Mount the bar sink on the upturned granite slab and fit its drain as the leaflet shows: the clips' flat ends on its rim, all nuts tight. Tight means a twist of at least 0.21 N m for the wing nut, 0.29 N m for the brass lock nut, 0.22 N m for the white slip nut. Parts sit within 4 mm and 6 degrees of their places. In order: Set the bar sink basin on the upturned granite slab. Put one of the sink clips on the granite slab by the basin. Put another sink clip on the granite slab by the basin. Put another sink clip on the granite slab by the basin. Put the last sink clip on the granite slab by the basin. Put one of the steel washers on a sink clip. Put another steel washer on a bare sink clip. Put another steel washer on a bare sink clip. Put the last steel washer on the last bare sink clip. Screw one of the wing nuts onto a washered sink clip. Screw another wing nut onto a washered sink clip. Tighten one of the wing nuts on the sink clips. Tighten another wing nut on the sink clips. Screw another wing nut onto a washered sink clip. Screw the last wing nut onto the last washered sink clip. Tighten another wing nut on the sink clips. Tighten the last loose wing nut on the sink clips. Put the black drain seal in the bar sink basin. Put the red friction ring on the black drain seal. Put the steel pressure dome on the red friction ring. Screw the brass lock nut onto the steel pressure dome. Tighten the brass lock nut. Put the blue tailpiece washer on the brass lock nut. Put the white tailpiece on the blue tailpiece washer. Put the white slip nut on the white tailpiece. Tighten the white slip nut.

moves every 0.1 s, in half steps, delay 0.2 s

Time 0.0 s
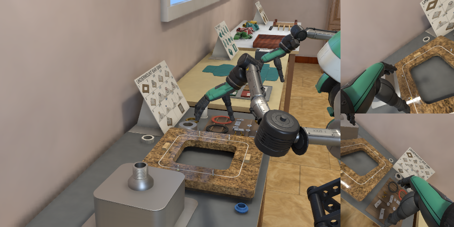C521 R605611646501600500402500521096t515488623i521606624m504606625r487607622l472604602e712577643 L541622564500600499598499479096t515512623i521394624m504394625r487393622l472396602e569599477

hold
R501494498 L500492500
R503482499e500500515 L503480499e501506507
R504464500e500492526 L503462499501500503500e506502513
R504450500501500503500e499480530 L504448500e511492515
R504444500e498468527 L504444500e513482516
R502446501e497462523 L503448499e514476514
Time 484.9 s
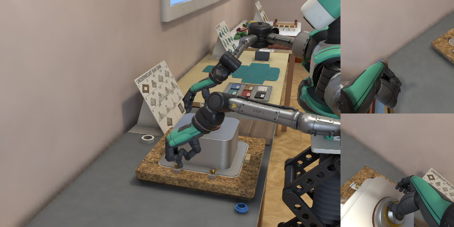C521 R527626590496600498407497536042t522526624i521583625m504583626r487584622l472588609e595566658 L508626485500600500598500478000t522456581i517452625m506457575r490460566l478462560e602577431

R525510512t470467492
Rt475467493
R524510510t478468494
R522508509t475471494
R521508506t477472495
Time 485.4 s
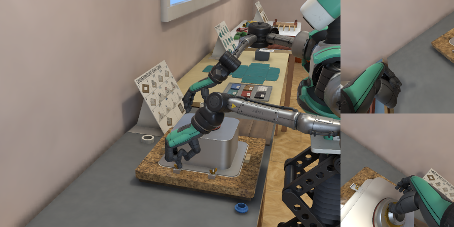C521 R527626590496600498407497536045t520523625i521583625m504583626r487584622l472586609e595566657 L508626485500600500598500478000t522456581i517452625m506457575r490460566l478462560e602577431

R520508508t479473495
R519506507t480475495
R517506507t486475496
Rt487474497i500504500m500504500r500503500l500502500
R516498502501496496500t485469496i500510500m500510500r500509500l500506499
R514490497502496494500t487468496i500510500m500510500r500509500l501506499
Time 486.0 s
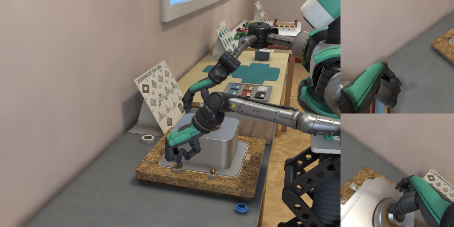C521 R526626590497600498406498535047t519521623i521583625m504583626r487584622l472586609e594567657 L508626486500600500598500478000t522456581i517452625m506457575r490460566l478462560e602577431

R505476498503496497500t493483496e497480492
R501470496503496497500t503500501l500502499
R512476503503496497500t506508504r500501500l499502499
R530486512501494498500t504510504
R545496518501494498500t503507502l500500501
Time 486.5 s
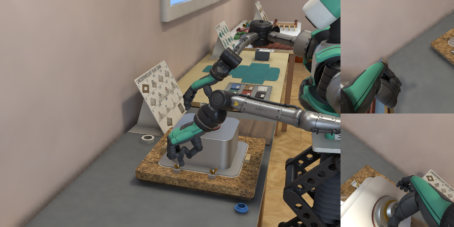C521 R528622590500600500406500533087t510491621i521593626m504593626r487593622l473593608e595563656 L509625486500600500598500478000t522456581i517452625m506457575r490460566l478462560e602577431

R550500520500494500500t502504501
R538502513l500501500
hold
hold
hold
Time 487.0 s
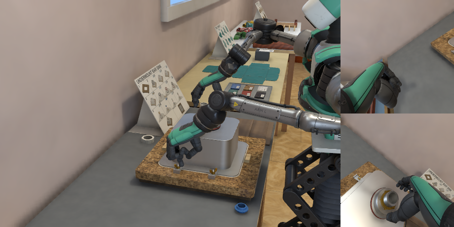C521 R538621593500600501404500529078t515500625i521593625m504593625r487594622l472594608e600563662 L509625486500600500598500478000t522456581i517452625m506457575r490460566l478462560e602577431

hold
R500508500500462500500r500499500l500499500
R499514502498424499500t500506501i500496501m500498500e547512538
R499518504498402499500t500501500i500499500m500499500e557514545
R497516503497400501500t500507500i500496500m500498500e552512538
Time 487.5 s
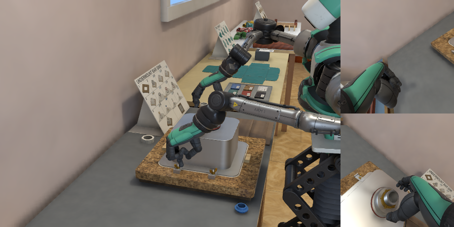C521 R537623593501600501401500514078t515501625i521593626m504593625r487593622l472594607e604565666 L509626486500600500598500478000t522456581i517452625m506457575r490460566l478462560e602577431

R497516501497402501500t501516500i499492500m500496500
R496514500497406501500t500497500i500502500m500501500
R496514500497410501500m500502500
R496516500496410500500t499489499
R496516500496408500500t500496499
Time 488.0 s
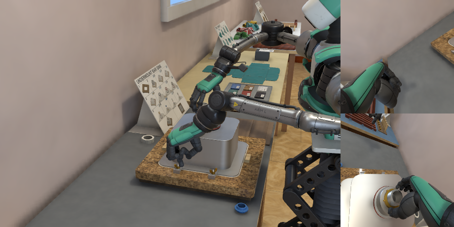C521 R537627593501600501423502436067t515508626i521589626m504591626r487593622l472594607e611569671 L509626486500600500598500478000t522456581i517452625m506457575r490460566l478462560e602577431

R496516500498404499500
R498512499497424501500e465526475
R499506497497460501500
hold
hold
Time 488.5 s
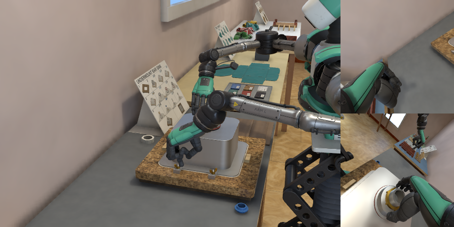C521 R536631593500600500484500401076t515501624i521593626m504593625r487593622l472594607e604576666 L509626486500600500598500478000t522456581i517452625m506457575r490460566l478462560e602577431

hold
hold
hold
R500500500502500501500
R500498500t500503500i500499500m500497500r500498500l501490502
R500498500t500508500i500493500m500492500r500492500l501488502
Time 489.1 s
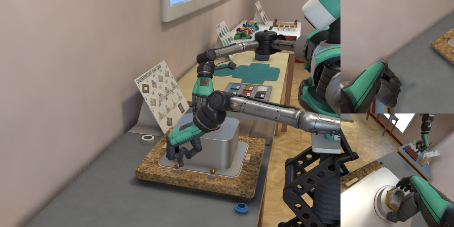C521 R536631593500600500485500401076t515501624i521593626m504593625r487593622l472594607e604576666 L509626486500600500598500478000t522456581i517452625m506457575r490460566l478462560e602577431

Rt500512500i500490500m500488500r500489500
Rt500510500i500490500m500498500r500490500
Rt500504500i500497500m500504500r500495500
Rt500506500i500497500m500498500r500497500
R500500500t501524496i499488499m500489498
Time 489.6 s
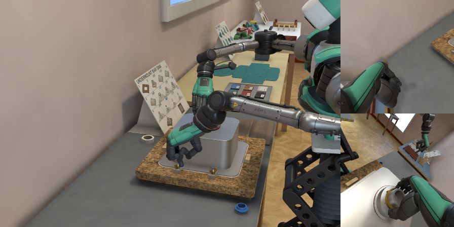C521 R536631593500600500485500401059t515511624i521585626m504585626r487581622l473582609e604576666 L509626486500600500598500478000t522456581i517452625m506457575r490460566l478462560e602577431

Rt503540489i499479497m501483497
R501500498500504500500t504544486i500475496
R501500496500524500500i500475495m501485497r500499500l500498500
R501500496501548498500t502536490i500479497m500486498r500496500l500495500
R500500496502564501500t504528494i499484498m500489499
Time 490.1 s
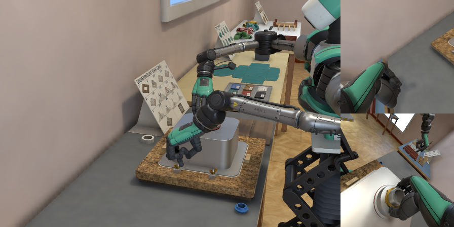C521 R536631594500600500483500402053t515515624i521583626m504582625r487579622l473582609e605576667 L509626486500600500598500478000t522456581i517452625m506457575r490460566l478462560e602577431

R499500497502570501500t508520497i498489499m499491499
R496500499500572500500t513511499i497494499m499494499e521466513
R496500500500566500500t511502501i497499500m498496500
R496500500500546500500t510501501i498501500m498497500
Rt505505500m498495500
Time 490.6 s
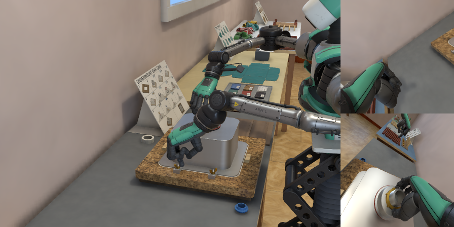C521 R537631593501600500436501424055t507512624i522581625m506583625r487576622l473578609e610570670 L509625486500600500598500478000t522456581i517452625m506457575r490460566l478462560e603577431

R499502502500506500500t505515499i500497500m500492499
Rt505530495i500487499m500489498
Rt506544488i500479497m500485497
R501500496500510500500t505543487i499477496
R500500496500530500500t504535491i499482497m501491498
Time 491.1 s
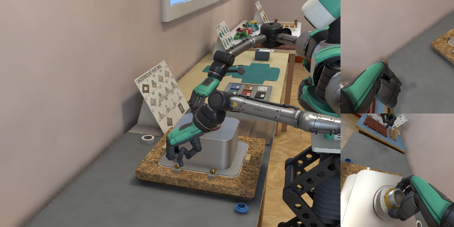C521 R536631593500600500425500434053t515513624i521582625m503580625r487576622l473578609e611569671 L509626486500600500598500478000t522456581i517452625m506457575r490460566l478462560e602577431

R500502496503544499500t504526495i499486499m501493499
R497502497502550501500t508519497i498490499m500494499
R496502499500552500500t513514499i498493500m500495500
R498502499500554500500t515511500i497496500m499496500e483492489
R497502501501544498500t515508501i496497500
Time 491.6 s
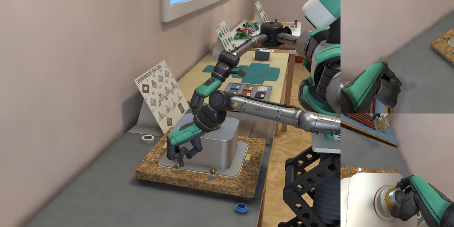C521 R536631593500600500410500457052t505514623i524581625m504581625r487576622l473578609e610568670 L509625486500600500598500478000t522456581i517452625m506457575r490460566l478462560e602577431

R497502501503528499500t516506501i495499500m499497500
Rt517504501i495500499
Rt517504502i496501500
Rt517503502i496502500m500498500
Rt512502502i498501500
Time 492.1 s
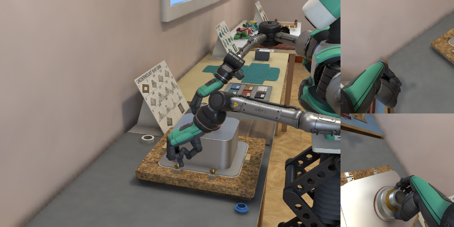C521 R536631592500600501403500477052t500513623i525579625m504581625r487576622l473578609e607567668 L509626486500600500598500478000t522456581i517452625m506457575r490460566l478462560e602577431

Rt504501501i499500500m500499500
Rt500499500i500501500m500501500r500501500l500501500
Rm500502500r500502500l500502500
Rt501498500i499503500m500503500r500503500l500503500
Rt501497500i499504500m500503500r500503500l500503500
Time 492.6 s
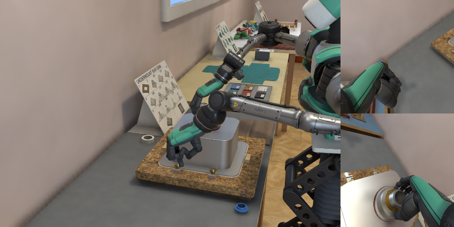C521 R536631592500600501402500478053t499512623i526579626m504582625r487576622l473578609e607567668 L509626486500600500598500478000t522456581i517452625m506457575r490460566l478462560e602577431

Rt504493500i498508500m500506500r500507500l500507500
Rt511488501i498515499m500512500r500515500l500511499
Rt515489502i497515499m500513500r500513500
Rt511496502i496507500m500511500
Ri497500500m500501500
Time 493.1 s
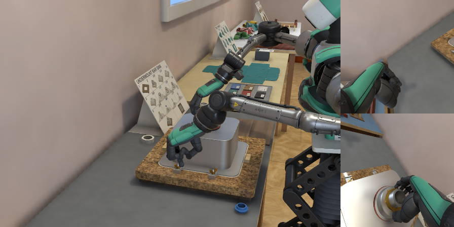C521 R536631593500600501402500480074t506502623i525591625m504591625r487589622l473589609e607567668 L509626486500600500598500478000t522456581i517452625m506457575r490460566l478462560e602577431

Ri498497500m500496500
Rt501502500m500495500
Rt501501500i500499500
hold
hold
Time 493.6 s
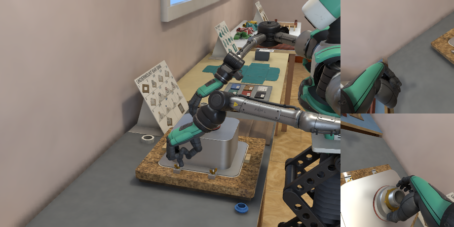C521 R536631593500600501402500480077t514501625i521593625m504593625r487593622l473591608e607567668 L509626486500600500598500478000t522456581i517452625m506457575r490460566l478462560e602577431

R500496500
R500492500
R500486500
R503482499
R503474499
R500466500
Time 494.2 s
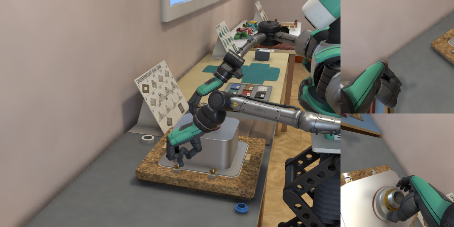C521 R536629593500600501402500480077t514501625i521593625m504593625r487593622l473591608e607566668 L509626486500600500598500478000t522456581i517452625m506457575r490460566l478462560e602577431

R498458499
R500458500
R502472501
R500488500
hold
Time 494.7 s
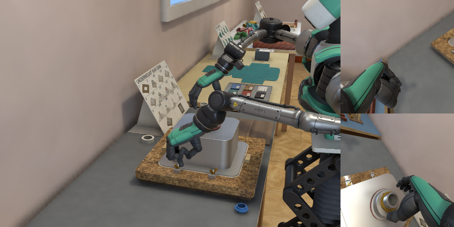C521 R536620593500600501402500480077t514501625i521593625m504593625r487593622l473591608e608563668 L509626486500600500598500478000t522456581i517452625m506457575r490460566l478462560e602577431

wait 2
Rm500499500
Rt500497500i498504501m500486497r500493499l500499501
Rt500492500i496509500m501468484r501470491l502484502
Rt501489499i495511499m502457463r502451469l506456490
Rt501490498i496508498m502468459r502458454l507449464
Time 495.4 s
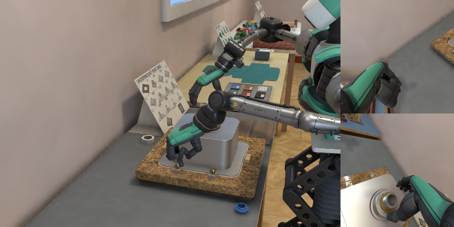C521 R536620593500600501402500480075t514499625i520596626m504583623r487588621l473591609e608563668 L509626486500600500598500478000t522456581i517452625m506457575r490460566l478462560e602577431

Rr502480457l503470452
Rr501496476l501493465
Rm500499493l499503487
Rl501500498
R504504489t500510502i500495502r500500499l500500498
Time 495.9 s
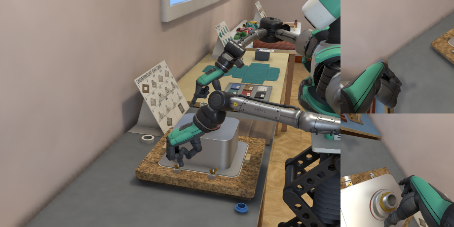C521 R536620593500600501402500480072t515488623i515606624m506544579r490540568l479539562e608563668 L509626486500600500598500478000t522456581i517452625m506457575r490460566l478462560e602577431

R512510470t500512502i500489502r500500499
R520520445t500512501i500489501l500500498
R528528425t500509498i500488497e453502462
R533536408500498500500t500509492i500489491e444502452
R536538400t500511485i500488484
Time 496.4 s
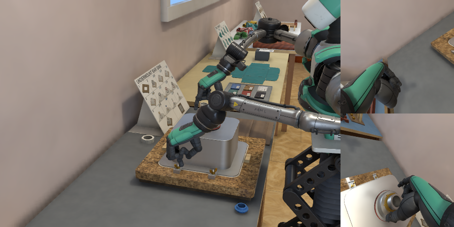C521 R538623586500600501402500480053t515501625i515594625m506544575r490540566l478539560e602564664 L509626486500600500598500478000t522456581i517452625m506457575r490460566l478462560e602577431

R537540396t501510485i501490486
R539544397t500505491i500497492
R538550401500498500500t499502497i499501500e440526418
R535558408t500507498i500495500m500500498r500501498l500500499e449532419
R532570416t500502499i500498499m500500499r500501500l501500500e457542420
